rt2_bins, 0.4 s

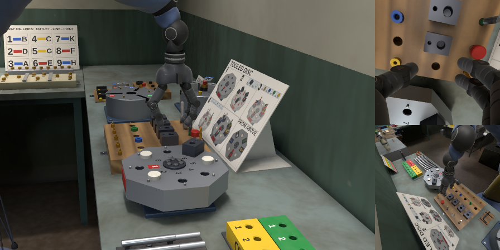R 570 -611 939, 0 0 -100, 96 -28 0, 61, tips 0 -43 176, 15 41 178, -15 41 178. Camera -166 -1609 1356, 59 74 -33, 79 -61 3

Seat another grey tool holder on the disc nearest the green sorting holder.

0 134 149 90 129 128 106 152 128 128 128 128 128 128 128 128 128
